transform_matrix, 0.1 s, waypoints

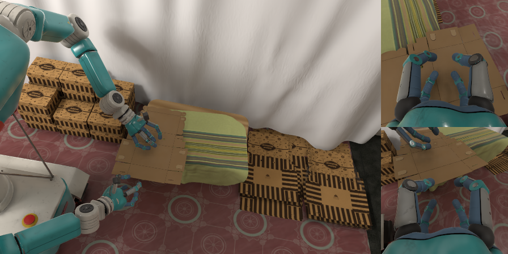R 448 139 214, 38 82 -42, 51 -57 -64, 53, tips 0 -33 123, 33 0 123, 0 33 123, -33 0 123. L 487 321 244, 75 -21 -63, 24 -80 55, 43, tips 0 28 123, 28 0 123, 0 -28 123, -28 0 123. Camera 661 -401 1263, -4 63 -78, 99 15 7
right matrix: 0.767 0.515 0.384 0.448 -0.028 -0.570 0.821 0.139 0.641 -0.640 -0.423 0.214; gripper: 0.053; thumb: 0.000 -0.033 0.123; index: 0.033 0.000 0.123; middle: 0.000 0.033 0.123; ring: -0.033 0.000 0.123
left matrix: 0.616 0.242 0.749 0.487 0.567 -0.796 -0.209 0.321 0.546 0.554 -0.629 0.244; gripper: 0.043; thumb: 0.000 0.028 0.123; index: 0.028 0.000 0.123; middle: 0.000 -0.028 0.123; ring: -0.028 0.000 0.123

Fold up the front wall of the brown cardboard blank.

right matrix: 0.767 0.519 0.378 0.449 -0.022 -0.567 0.823 0.141 0.641 -0.640 -0.424 0.214; gripper: 0.056; thumb: 0.000 -0.037 0.123; index: 0.037 0.000 0.123; middle: 0.000 0.037 0.123; ring: -0.037 0.000 0.123
left matrix: 0.616 0.245 0.749 0.487 0.569 -0.795 -0.208 0.321 0.545 0.554 -0.629 0.243; ring: -0.029 0.000 0.123
